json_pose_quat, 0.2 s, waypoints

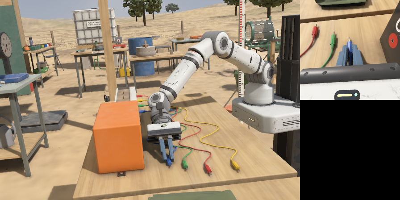R 698 485 15, 12 83 -54, 99 -15 -1, 11. Camera 898 1251 431, -19 -94 -27, -97 22 -8
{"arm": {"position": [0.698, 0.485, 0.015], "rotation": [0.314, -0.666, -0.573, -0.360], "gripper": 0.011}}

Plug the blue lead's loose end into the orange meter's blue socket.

{"arm": {"position": [0.695, 0.486, 0.019], "rotation": [0.316, -0.665, -0.575, -0.356], "gripper": 0.000}}
